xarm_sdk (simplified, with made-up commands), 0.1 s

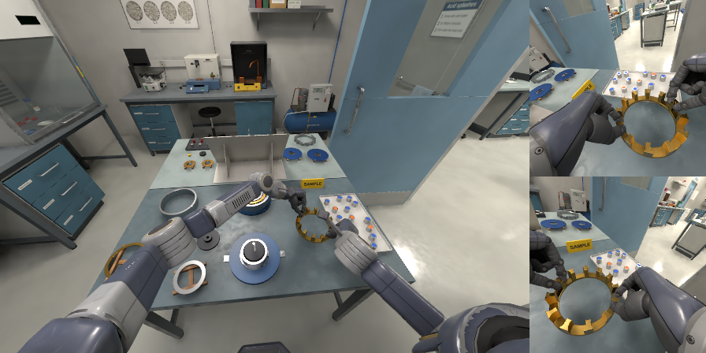R 445 -268 113, 37 20 -91, 58 -81 6, 0, tips 15 40 124, 17 56 125, 7 44 65, -10 40 58, -21 40 53. L 547 -188 113, -30 -31 -90, -63 77 -5, 0, tips 16 -39 125, 17 -55 126, 6 -44 66, -10 -40 59, -21 -40 54. Base. Camera 119 -9 681, 75 -6 -66, -8 -100 0
right.set_servo_cartesian([445.4, -268.2, 112.9, 176.2, -24.9, 37.4])
right.set_gripper_position(0)
right.move_thumb(15.5, 39.7, 124.0)
right.move_index(17.4, 55.9, 125.4)
right.move_middle(6.5, 43.6, 65.4)
right.move_ring(-9.7, 40.2, 58.3)
right.move_little(-21.2, 39.6, 53.1)
left.set_servo_cartesian([546.6, -188.0, 112.6, -176.5, -25.0, -142.1])
left.set_gripper_position(0)
left.move_thumb(15.9, -38.6, 124.5)
left.move_index(17.2, -54.7, 126.0)
left.move_middle(6.1, -43.9, 66.0)
left.move_ring(-9.8, -40.4, 58.8)
left.move_little(-21.4, -40.0, 53.5)
base.move(0.0, 0.0, 0.0)

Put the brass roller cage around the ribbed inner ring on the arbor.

right.set_servo_cartesian([444.6, -251.5, 131.9, 175.9, -25.2, 44.2])
right.move_thumb(17.5, 60.9, 115.1)
right.move_index(20.0, 34.0, 115.3)
right.move_middle(6.5, 44.6, 62.9)
right.move_ring(-9.8, 40.4, 58.0)
right.move_little(-21.2, 40.6, 51.4)
left.set_servo_cartesian([535.9, -159.3, 130.7, -176.7, -24.9, -135.6])
left.set_gripper_position(5)
left.move_thumb(17.2, -61.3, 114.9)
left.move_index(20.3, -31.1, 115.0)
left.move_middle(6.1, -43.9, 63.6)
left.move_ring(-9.8, -41.0, 57.5)
left.move_little(-21.2, -40.5, 52.5)
base.move(-0.1, 0.0, 0.0)
